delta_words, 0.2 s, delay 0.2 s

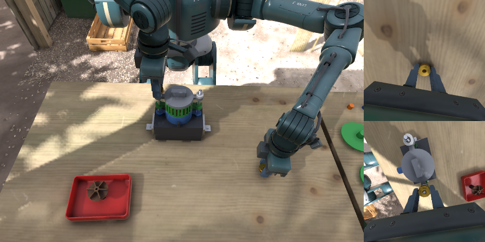R -53 455 431, 0 100 0, -7 0 -100, 28. L 250 623 286, 0 100 1, -16 1 -99, 28. Base. Camera 640, 2 81 58, 100 -2 0

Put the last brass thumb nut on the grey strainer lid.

R left 1 up 8 ccw 1 open 13 L left 8 up 34 away 6 close 9 B500500500
